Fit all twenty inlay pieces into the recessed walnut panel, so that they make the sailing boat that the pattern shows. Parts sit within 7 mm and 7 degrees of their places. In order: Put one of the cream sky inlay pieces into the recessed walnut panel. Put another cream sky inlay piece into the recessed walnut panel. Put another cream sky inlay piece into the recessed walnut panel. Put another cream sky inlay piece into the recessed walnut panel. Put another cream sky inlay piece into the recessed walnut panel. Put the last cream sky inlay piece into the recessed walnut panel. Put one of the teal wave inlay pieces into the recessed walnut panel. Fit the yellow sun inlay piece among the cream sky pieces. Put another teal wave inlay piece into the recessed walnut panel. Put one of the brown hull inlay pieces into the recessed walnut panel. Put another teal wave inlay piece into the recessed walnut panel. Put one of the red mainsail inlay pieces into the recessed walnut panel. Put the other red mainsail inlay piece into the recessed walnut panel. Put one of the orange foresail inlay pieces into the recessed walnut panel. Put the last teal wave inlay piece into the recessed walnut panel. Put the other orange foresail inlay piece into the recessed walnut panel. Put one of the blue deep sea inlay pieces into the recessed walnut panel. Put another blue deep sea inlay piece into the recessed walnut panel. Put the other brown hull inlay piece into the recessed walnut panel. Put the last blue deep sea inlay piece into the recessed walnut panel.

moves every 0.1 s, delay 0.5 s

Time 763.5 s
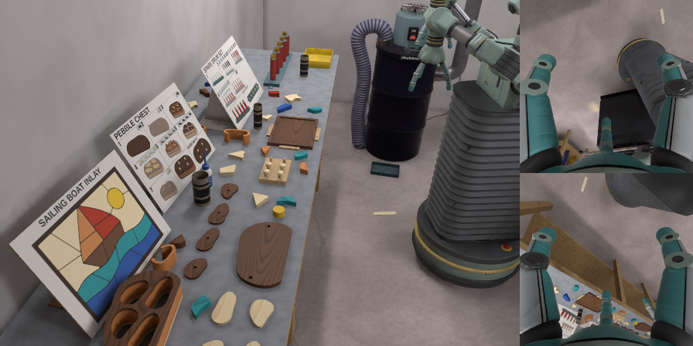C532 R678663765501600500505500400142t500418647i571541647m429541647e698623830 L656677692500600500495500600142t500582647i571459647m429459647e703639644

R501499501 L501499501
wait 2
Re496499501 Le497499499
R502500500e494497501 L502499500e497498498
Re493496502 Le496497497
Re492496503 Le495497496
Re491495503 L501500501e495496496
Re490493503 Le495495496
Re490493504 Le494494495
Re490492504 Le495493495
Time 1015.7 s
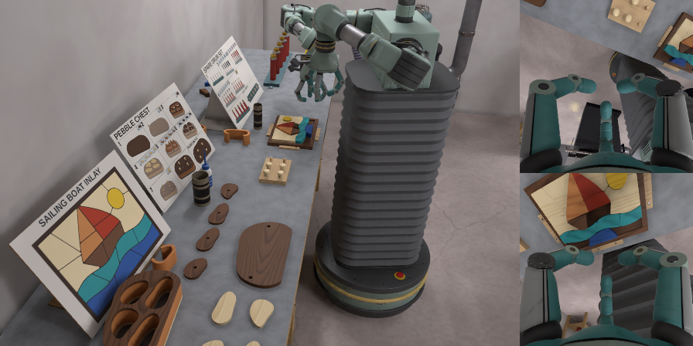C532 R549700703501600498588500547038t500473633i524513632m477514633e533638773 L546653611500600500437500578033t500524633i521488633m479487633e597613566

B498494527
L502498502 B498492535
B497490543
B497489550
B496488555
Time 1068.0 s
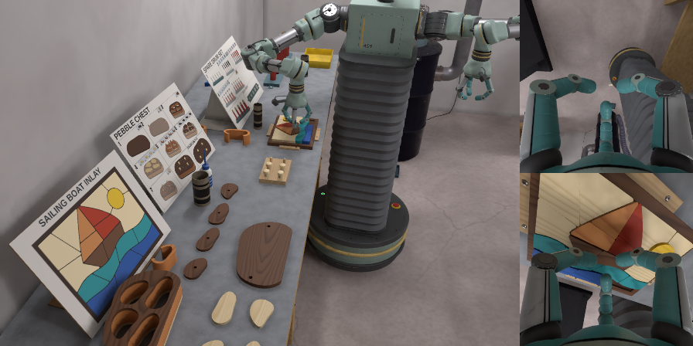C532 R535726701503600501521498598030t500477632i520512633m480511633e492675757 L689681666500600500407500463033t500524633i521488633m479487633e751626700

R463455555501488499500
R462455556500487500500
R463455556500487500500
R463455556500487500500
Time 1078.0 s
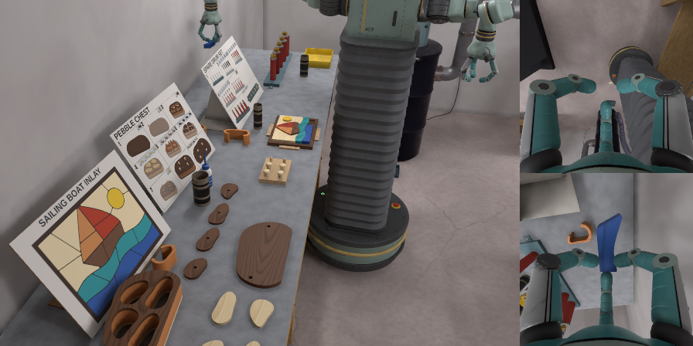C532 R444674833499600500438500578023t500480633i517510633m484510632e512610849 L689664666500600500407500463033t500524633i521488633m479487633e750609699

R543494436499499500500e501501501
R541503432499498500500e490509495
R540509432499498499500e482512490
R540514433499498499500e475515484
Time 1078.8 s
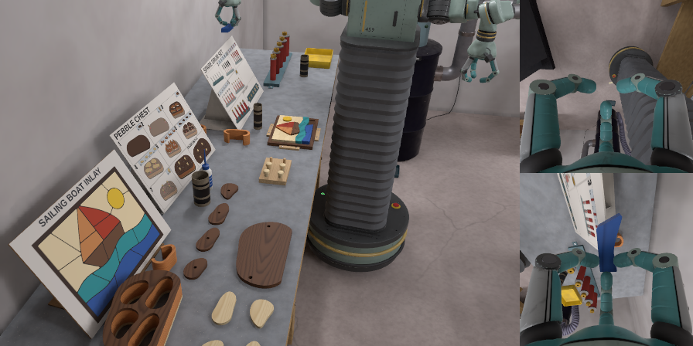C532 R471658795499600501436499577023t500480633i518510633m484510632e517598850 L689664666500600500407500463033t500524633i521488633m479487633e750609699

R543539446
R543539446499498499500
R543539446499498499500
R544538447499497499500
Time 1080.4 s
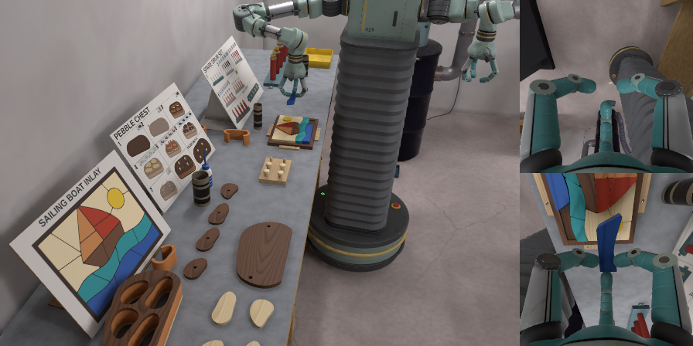C532 R539710725499600500427499568023t500480633i518510633m484510632e485644769 L689664666500600500407500463033t500524633i521488633m479487633e751609700

R504507502
hold
hold
hold
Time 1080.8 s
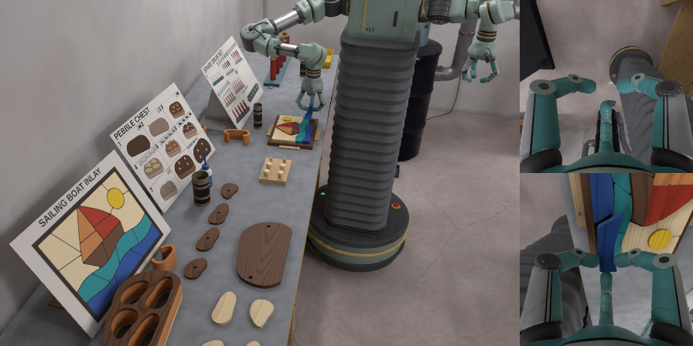C532 R553721721499600500426499567023t500480633i517510633m484509632e492656754 L689664666500600500407500463033t500524633i521488633m479487633e751609700

R500499501
hold
hold
R499499501
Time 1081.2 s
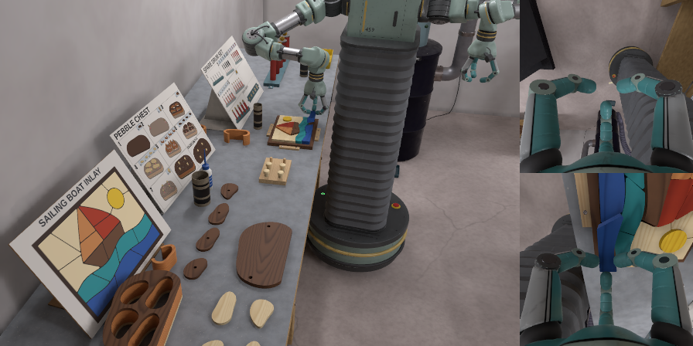C532 R554723721499600500426500567023t500480633i517510633m484509633e493657754 L689664666500600500407500463033t500524633i521488633m479487633e751609700

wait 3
R500500502501500499500
R500500503
R500502504
R501503504500500499500
R501505504
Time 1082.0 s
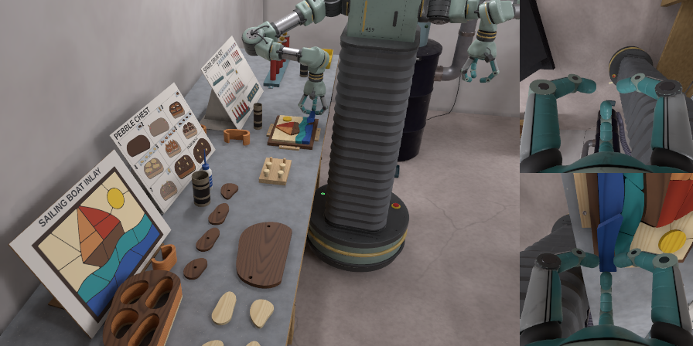C532 R554723721499600500426500567023t500480633i517510633m484509633e493657754 L689664666500600500407500463033t500524633i521488633m479487633e751609700

R500505502500500499500
R499506501
R500507501
R500508501
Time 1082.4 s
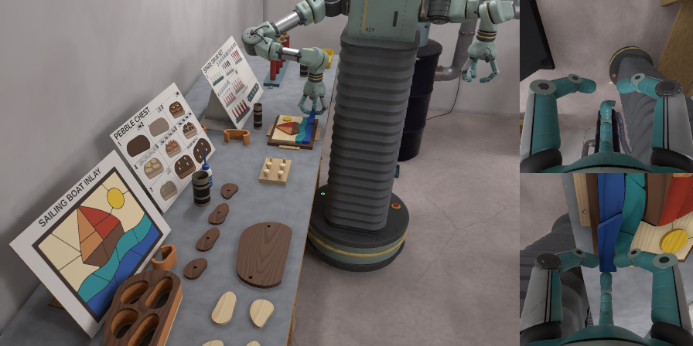C532 R554724722500600501426500567023t500480633i517510633m484509633e493658755 L689664666500600500407500463033t500524633i521488633m479487633e751609700

R500508501
R498505500
R498502498
hold
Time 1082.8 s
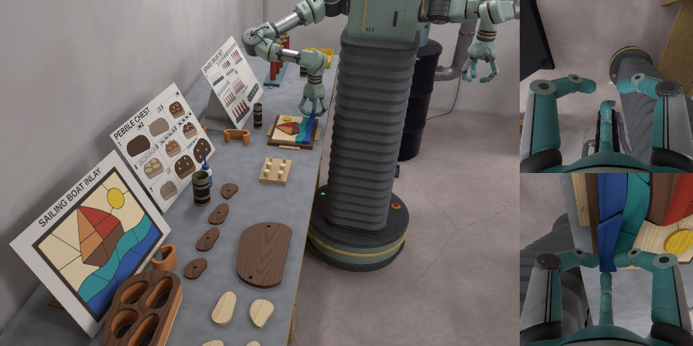C532 R554726722501600501426500567023t500480633i517510633m484509633e493659756 L689664666500600500407500463033t500524633i521488633m479487633e751609700

R499499499
hold
R499499501
hold
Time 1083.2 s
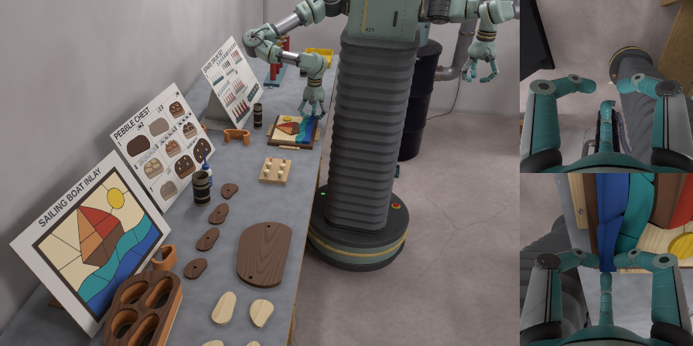C532 R554729721501600501426500567023t500480633i517510633m484509633e493660756 L689664666500600500407500463033t500524633i521488633m479487633e751609700

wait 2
R500499502499500498500
R500499503499499496500
hold
R499500503
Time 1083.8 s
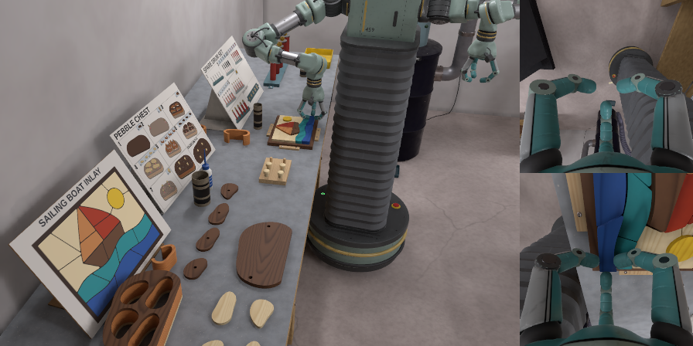C532 R553729721501600501426500567023t500480633i517510633m484509633e493660757 L689664666500600500407500463033t500524633i521488633m479487633e751609700

R500501502
R500503501
Rm502500499
R501501502
hold
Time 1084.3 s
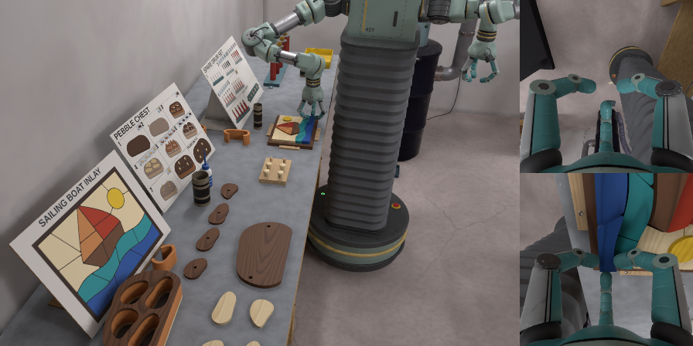C532 R554729721504600500425503567023t500480633i517510633m484509633e493660759 L689664666500600500407500463033t500524633i521488633m479487633e751609700

hold
R500499501
hold
hold
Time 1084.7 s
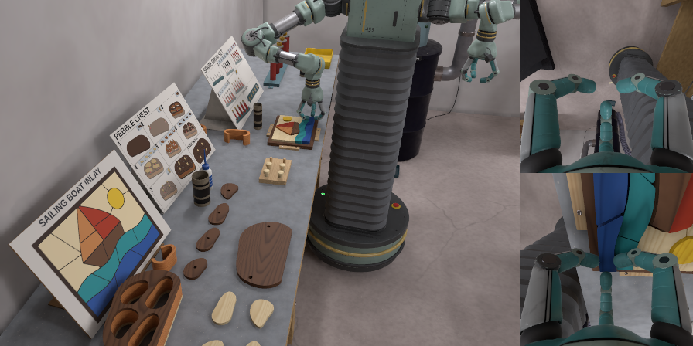C532 R554730721505600500425503566023t500481633i517510633m484509632e493660759 L689664666500600500407500463033t500524633i521488633m479487633e751609700

Rt500501499i498498499m500499499
Rt500500499i500499500m500499500
Rt500498500i501501500m499501500
Rt500497500i503502500m497502500
hold
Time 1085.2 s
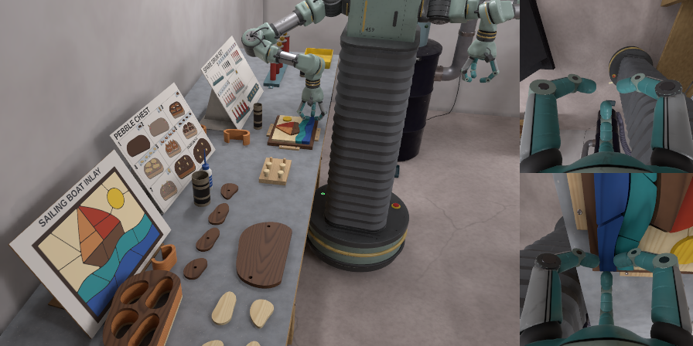C532 R554730722505600500425503566022t500481633i518510633m484510632e493660759 L689664666500600500407500463033t500524633i521488633m479487633e751609700

Rm497502500
hold
hold
R500498501
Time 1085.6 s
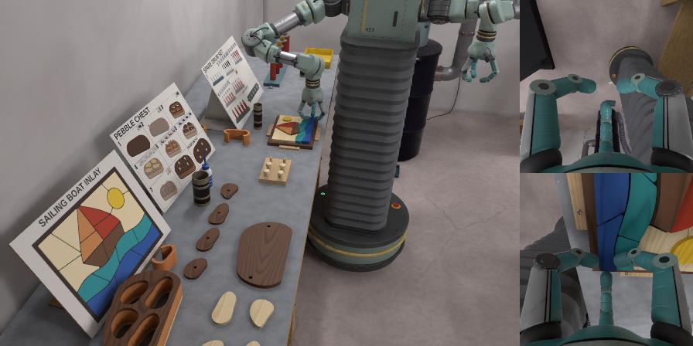C532 R554730722505600500425503566027t500478632i519511633m483510632e493660759 L689664666500600500407500463033t500524633i521488633m479487633e751609700

R500496501
R500493501
R500491502
R500492502
hold
R500497501
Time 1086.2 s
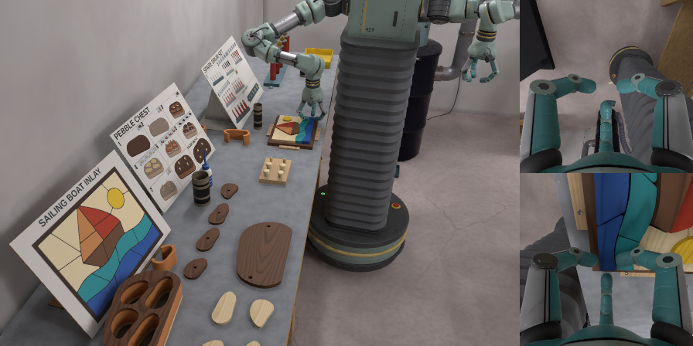C532 R554730722505600500425503566030t500477632i520512633m480512632e493660759 L689664666500600500407500463033t500524633i521488633m479487633e751609700

hold
hold
hold
R500491500500500502500t500491501i506504500m493504501
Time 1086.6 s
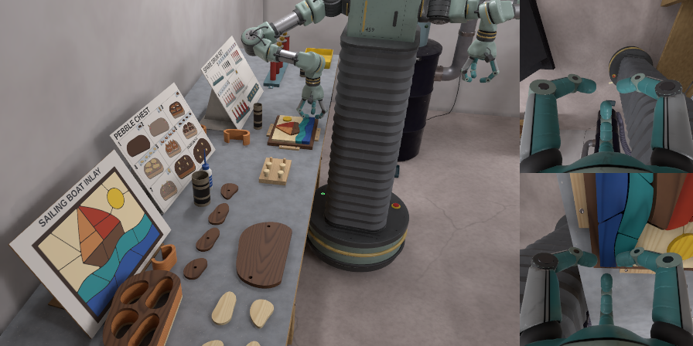C532 R554727722505600500425503566030t500477632i520512633m480512632e492659759 L689664666500600500407500463033t500524633i521488633m479487633e751609700

R499482498500500504500t500488504i514508508m486508509
R497466490500500504500t500482512i520511513m480511514
R493453482t500478512i518511511m481510511
R488445469i513507505m487507505
R484443459i506504502
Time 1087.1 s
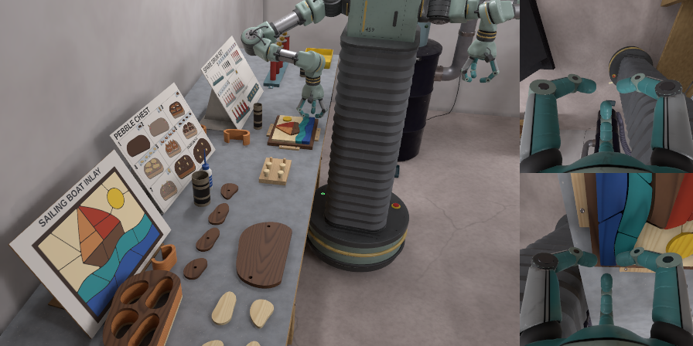C532 R554727722504600500425503567033t500475633i522512633m479513633e492659758 L689664666500600500407500463033t500524633i521488633m479487633e751609700

R480445452
R477448449t500498500
R475452449
R474455451
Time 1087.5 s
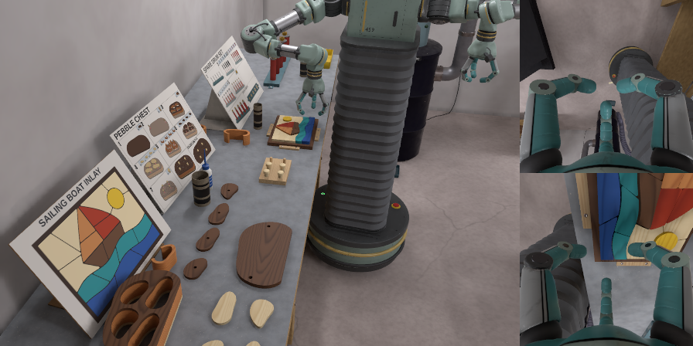C532 R552715717501600500425500566079t500453645i542524646m458524646e491650752 L689664666500600500407500463033t500524633i521488633m479487633e751609700

R477461457
R481468465
R487477476
R492485485
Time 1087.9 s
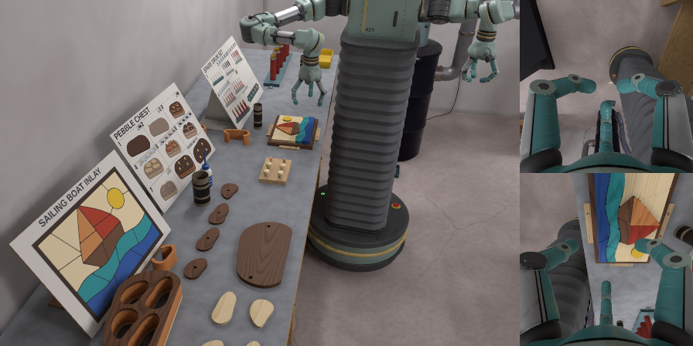C532 R544693697501600500425500566089t500447646i546527647m454526646e492638745 L689664666500600500407500463033t500524633i521488633m479487633e751609700

R495492494
hold
R499498501
hold
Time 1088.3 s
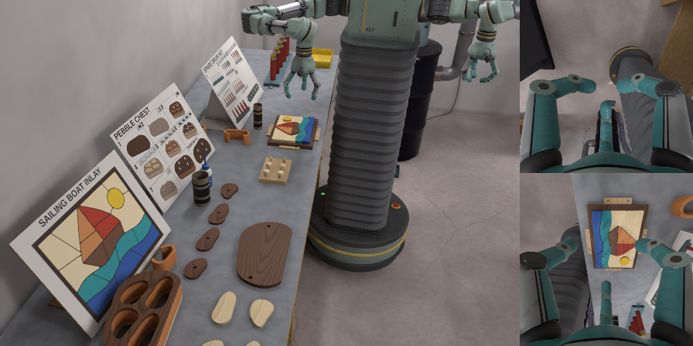C532 R537682684501600501425500566090t500447647i546527647m454526646e494629739 L689664666500600500407500463033t500524633i521488633m479487633e751609700

hold
hold
hold
hold
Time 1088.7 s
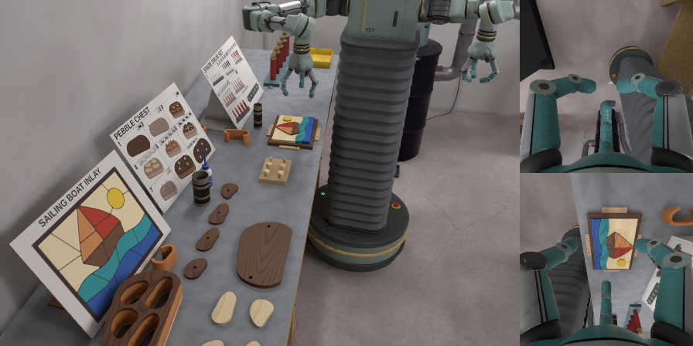C532 R535680681501600500425500566090t500447647i546527647m454526646e494628738 L689664666500600500407500463033t500524633i521488633m479487633e751609700

hold
hold
hold
hold
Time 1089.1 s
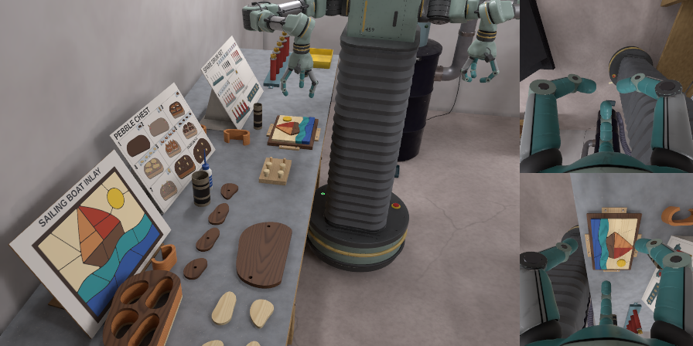C532 R535680681501600500425500566090t500447647i546527647m454526646e494628738 L689664666500600500407500463033t500524633i521488633m479487633e751609700

hold
hold
hold
hold
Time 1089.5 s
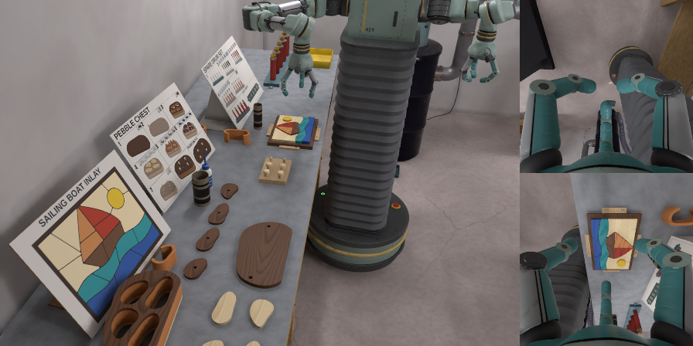C532 R535680681501600500425500566090t500447647i546527647m454526646e494628738 L689664666500600500407500463033t500524633i521488633m479487633e751609700

done
